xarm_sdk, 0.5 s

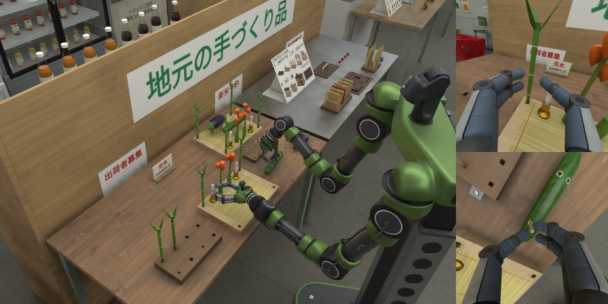R 463 -484 76, -10 -11 -99, -95 -27 12, 9, tips 0 -13 145, 12 13 147, -12 12 146. L 669 -144 152, 99 -11 -6, -11 -99 2, 24, tips 0 21 146, 12 -20 146, -12 -20 147. Base. Camera 466 1050 1372, 10 -76 -64, -99 -16 3
right.set_servo_cartesian([463.5, -484.0, 75.7, 172.9, -4.7, -73.4])
right.set_gripper_position(61)
right.move_thumb(0.0, -13.5, 145.1)
right.move_index(11.5, 13.0, 146.6)
right.move_middle(-11.5, 12.4, 146.3)
left.set_servo_cartesian([669.1, -143.8, 151.7, 161.0, -86.1, 12.4])
left.set_gripper_position(165)
left.move_thumb(0.0, 21.4, 145.8)
left.move_index(11.5, -20.0, 146.3)
left.move_middle(-11.5, -20.2, 146.7)
base.move(0.0, 0.0, 0.0)

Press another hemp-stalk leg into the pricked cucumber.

right.set_servo_cartesian([465.1, -483.1, 93.6, 172.9, -4.7, -73.4])
right.set_gripper_position(2)
right.move_thumb(0.0, -6.2, 145.1)
right.move_index(11.5, 4.0, 146.8)
right.move_middle(-11.5, 5.0, 146.4)
left.set_servo_cartesian([669.0, -143.7, 151.9, 161.0, -86.1, 12.4])
left.move_thumb(0.0, 21.5, 145.8)
left.move_index(11.5, -20.2, 146.3)
left.move_middle(-11.5, -20.6, 146.7)
base.move(0.0, 0.1, 0.0)
